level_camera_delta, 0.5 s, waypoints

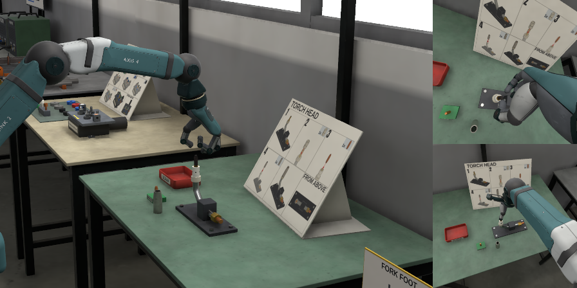R -52 519 1834, -40 90 17, 91 41 2, 12, tips 17 28 106, 17 66 107, 6 44 74. Camera 693, 0 26 97, 100 -1 0

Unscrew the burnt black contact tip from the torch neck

R500532500500501500502t500499501i500501500m500500501
